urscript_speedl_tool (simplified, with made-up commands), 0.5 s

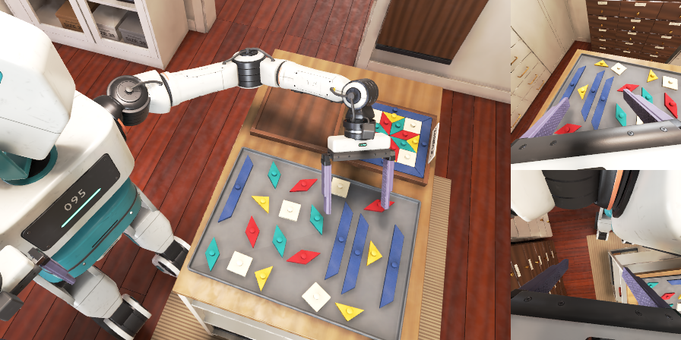R -384 710 123, 0 100 0, 56 0 83, 128. L 243 806 375, 5 74 -67, -99 -3 -11, 128. Base. Camera 936, 1 86 50, 100 -1 0

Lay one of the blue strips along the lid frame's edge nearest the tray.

right: speedl(in_tool([0.000, 0.000, 0.000, 0.00, 0.00, 0.00]), a=5)
right: rq_move(0)
left: speedl(in_tool([0.078, -0.087, 0.154, 0.33, -0.29, -0.72]), a=5)
left: rq_move(0)
set_base([0.000, 0.000, 0.000])
